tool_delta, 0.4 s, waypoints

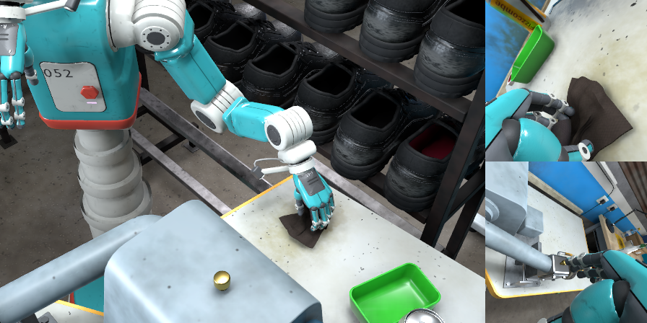R -251 442 524, 0 100 0, 0 0 -100, 63, tips 10 -8 81, 14 69 82, 3 70 83, -8 70 80, -19 69 68. L 116 779 617, 1 100 -2, -56 2 83, 27, tips 10 -13 82, 14 -50 83, 3 -49 82, -8 -44 80, -18 -46 72. Camera 1550, 0 72 69, 100 -1 0

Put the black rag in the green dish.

R500500500500500500500 L487485501500500500501t500501500m500500500r500500500l500500500
